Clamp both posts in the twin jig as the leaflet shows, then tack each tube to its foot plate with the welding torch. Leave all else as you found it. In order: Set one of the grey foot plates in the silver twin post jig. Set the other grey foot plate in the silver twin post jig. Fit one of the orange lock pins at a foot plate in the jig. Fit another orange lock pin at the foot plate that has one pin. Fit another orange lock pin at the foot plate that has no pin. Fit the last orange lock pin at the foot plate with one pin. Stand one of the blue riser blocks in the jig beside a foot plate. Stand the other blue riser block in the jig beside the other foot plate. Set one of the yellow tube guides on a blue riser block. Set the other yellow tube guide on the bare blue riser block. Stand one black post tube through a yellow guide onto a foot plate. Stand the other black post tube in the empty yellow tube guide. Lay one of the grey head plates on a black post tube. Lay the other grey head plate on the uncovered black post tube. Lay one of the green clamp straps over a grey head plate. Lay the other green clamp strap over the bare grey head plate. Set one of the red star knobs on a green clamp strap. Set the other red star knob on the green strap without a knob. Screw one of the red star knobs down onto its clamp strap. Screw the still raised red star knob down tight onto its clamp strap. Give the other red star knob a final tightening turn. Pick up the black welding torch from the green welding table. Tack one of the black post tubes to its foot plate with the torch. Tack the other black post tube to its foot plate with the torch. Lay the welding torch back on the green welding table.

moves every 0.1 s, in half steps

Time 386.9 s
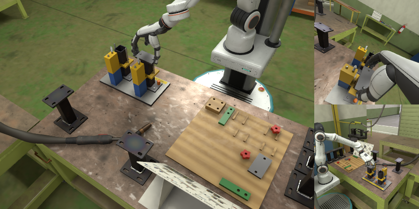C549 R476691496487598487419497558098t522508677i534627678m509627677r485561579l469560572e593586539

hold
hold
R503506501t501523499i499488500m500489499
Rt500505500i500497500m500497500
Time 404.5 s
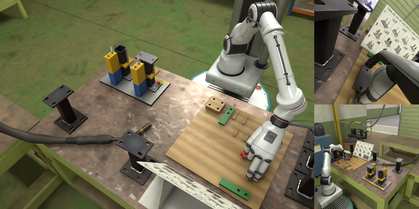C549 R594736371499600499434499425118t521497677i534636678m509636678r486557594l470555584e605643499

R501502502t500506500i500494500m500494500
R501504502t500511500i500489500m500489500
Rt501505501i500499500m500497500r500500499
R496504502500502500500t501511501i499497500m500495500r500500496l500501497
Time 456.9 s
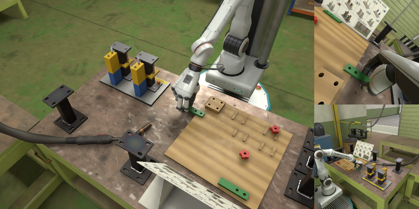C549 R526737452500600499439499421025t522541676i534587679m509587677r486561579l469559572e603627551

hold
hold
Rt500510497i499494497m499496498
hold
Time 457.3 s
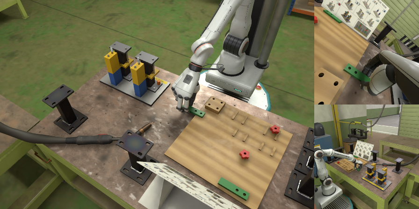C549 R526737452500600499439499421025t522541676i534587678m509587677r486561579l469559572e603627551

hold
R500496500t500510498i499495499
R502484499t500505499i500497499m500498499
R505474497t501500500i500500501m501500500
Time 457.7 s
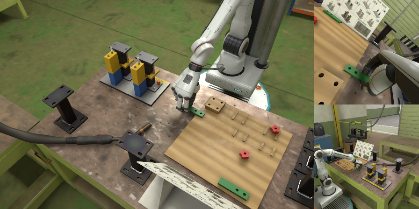C549 R526736452500600500439499421026t521540676i534587678m508587677r486561579l469559572e603627552

R521478488500502500500t500499500i500501500m500501500
R534490479502504499500t500493501i500509501m500508501r500498503l501498503
R530510483t499493501i500510500m500510501r500499505l500498505
R516524492500502500500t500496500i500508500m500508501r500496507l501496506
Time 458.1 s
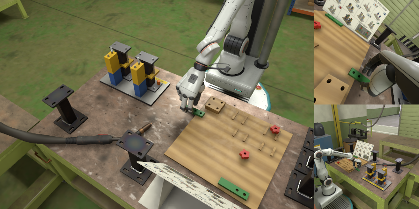C549 R531734449500600500437500422035t522537677i534593678m509593677r486559582l469557575e604627553

R507528496i500504500r500498508l501498507
R503520501r500500505l501500505
R501510502m500501500r500500506l500501504
Rr500500503l500500503
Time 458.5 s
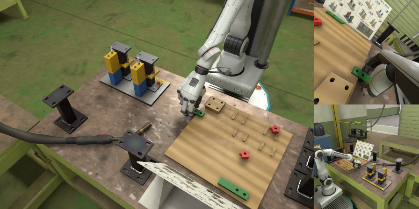C549 R532738448500600500437500422040t521535676i534597678m509597678r486558590l470556582e603627552

Rr500500503
Rr500500502l501500502
Ri500498500m500499500
Rt500506500i500493500m500493500
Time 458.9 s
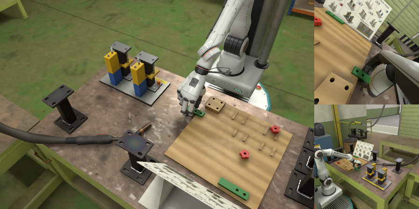C549 R532738448500600500437500422040t521535676i534597678m509598678r486557594l470556585e603627552

Rt500511500i500488500m500488500
Ri500494500
Rt500499500i499499499m500499499
Rt501511496i498494497m500495496r500500498l500500498
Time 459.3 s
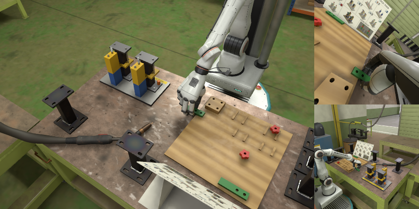C549 R532738448500600500437500422027t521541677i534590678m509590679r486557594l470556585e603627552

Rt503527490i498486495m499488493r500500496l500500496
Rt504538485i497481493m499482492r500500496l501500496
R500498500r500500496l501501496
Rt504537486i497480493m499482492r500500496l501501496
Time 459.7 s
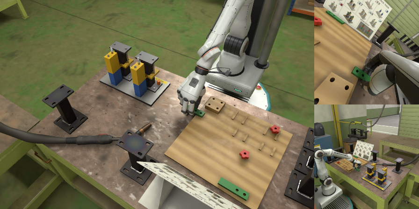C549 R532739448500600500437500422023t522544675i533589677m509589677r486557590l470556580e603627551

Rm499482493r500500496
Rr500501496l500501497
Rr500501496l500501497
R500488500
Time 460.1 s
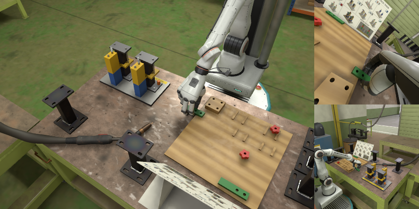C549 R532739448500600500437500422023t522544676i533588677m509589677r486558584l470558576e603627551

R500474500r499501496l500501497
R500466500
R501468502
R501478502t503537486r500502498l500501499
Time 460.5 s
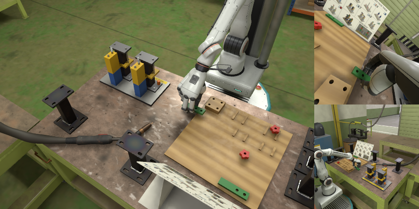C549 R533733448500600500437500422023t522544676i533588677m509589677r486559581l469559573e604628554

R498490501
hold
hold
hold
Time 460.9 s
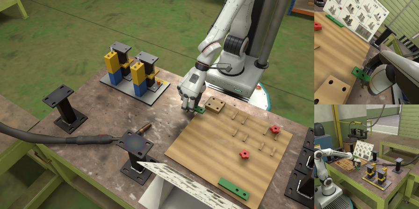C549 R532732448500600500437500422023t521544676i533588677m509589677r486560580l469560572e604628554

hold
hold
hold
hold
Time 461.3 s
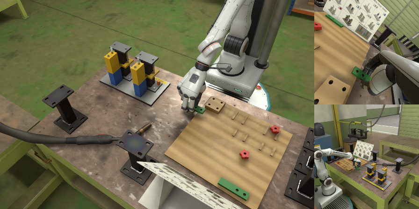C549 R532732448500600500437500422023t521544676i533588677m509589677r486560580l469560572e604628554

hold
hold
hold
hold
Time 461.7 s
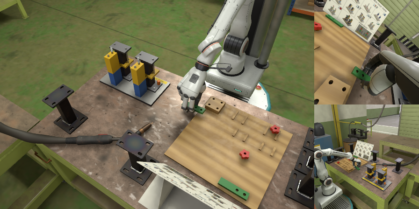C549 R532732448500600500437500422023t521544676i533588677m509589677r486560580l469560572e604628554

hold
hold
hold
hold
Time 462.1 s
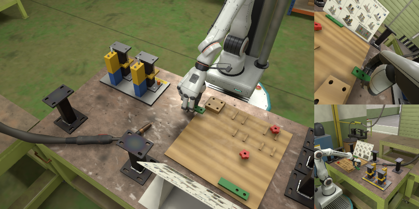C549 R532732448500600500437500422023t521544676i533588677m509589677r486560580l469560572e604628554

hold
hold
hold
hold
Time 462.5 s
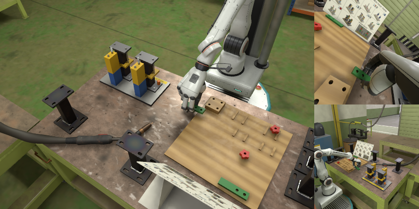C549 R532732448500600500437500422023t521544676i533588677m509589677r486560580l469560572e604628554

hold
R492484506500506500500
R480470514500514500500
R469452522503522501500
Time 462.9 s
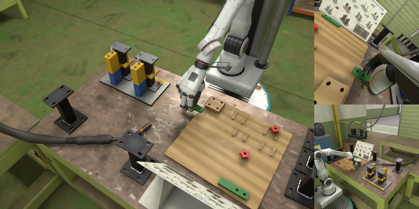C549 R530729449500600500433500426023t521544676i533588677m509589677r486560580l469560572e605628555

R462444527504528503500
R454434529504532503500t503537485i498481494r499501499
R451430533505534502500
R450426534505536502500
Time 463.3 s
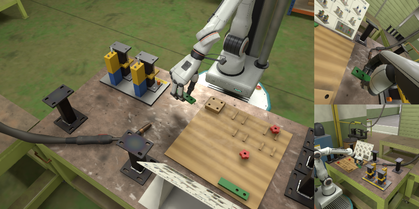C549 R521717456499600502418501443023t521544675i534588678m509589678r485561579l469560572e607628557

R448426535506536504500
R448428535506536504500
R447430533506536504500
R443430534504536505500
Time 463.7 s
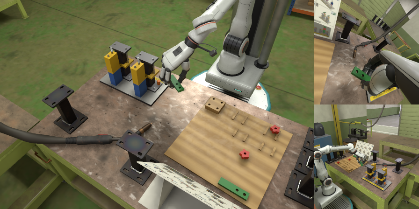C549 R509701463499600505405500468023t521544675i535588678m509589678r485561579l469560572e605628554

R444432536504536503500
R444434536505538502500
R442436535505538502500
R440440536505536502500
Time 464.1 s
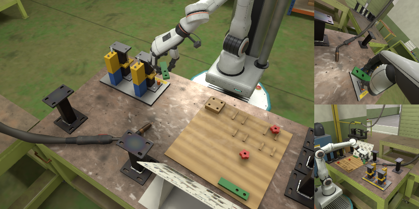C549 R497687471499600506400499495023t521544675i535588678m509589678r485561579l469560572e600627548

R440442536504536500500
R440444536504536500500
R439446539504536500500
R439450539504536500500
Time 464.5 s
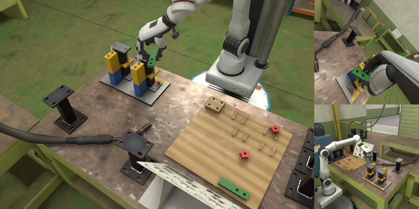C549 R484675478502600508403500523023t521544675i535588678m509589678r485561579l469560572e591628540

R439456539504536500500
R445470534504536500500
R452486530504534500500
R466508521504528498500
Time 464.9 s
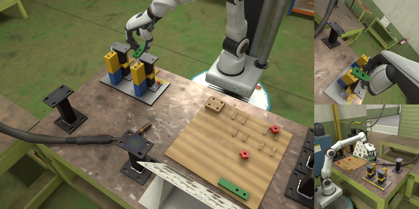C549 R473669485504600509411500545023t521544675i535588678m509589678r485561579l469560572e578632531

R480526514502522499500
R492532506502512499500
R499528503
R503514501
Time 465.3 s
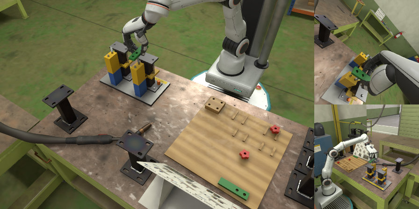C549 R469675487506599509418500557023t521544675i535588678m509589678r485561579l469560572e575634528

hold
hold
R501496502
hold
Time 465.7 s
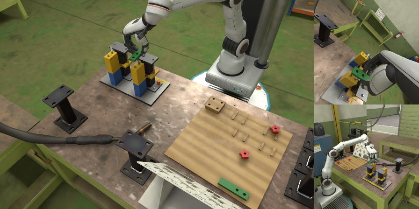C549 R469676487506599509417500556023t521544675i535588678m509589678r485561579l469560572e575634529

hold
hold
hold
hold
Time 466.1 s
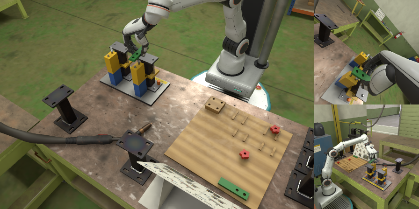C549 R469676487506599509417500556023t521544675i535588678m509589678r485561579l469560572e575634529

hold
hold
hold
Rt505537485i496481493m499481491
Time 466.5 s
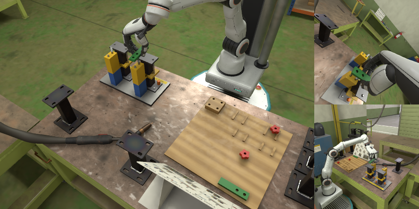C549 R469676487506599509417500556023t521544675i535588678m509589678r485561579l469560572e575634529

hold
hold
hold
hold
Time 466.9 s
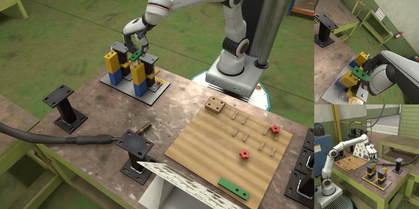C549 R469676487506599509417500556023t522544675i533588678m509589677r485561579l469560572e575634529

hold
hold
hold
hold
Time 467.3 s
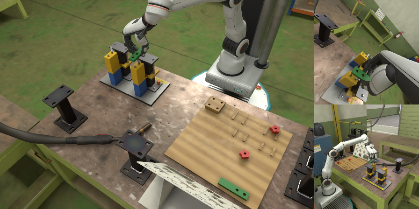C549 R469676487506599509417500556023t522544675i533588678m509589677r485561579l469560572e575634529

hold
hold
hold
R506504504500502504500
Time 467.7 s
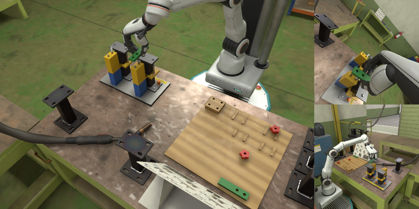C549 R469676487506599509417500556023t522544675i533588678m509589677r485561579l469560572e575634529

R509510505498504505500
R509510505t503537486
R504506503501500502500
R501504502
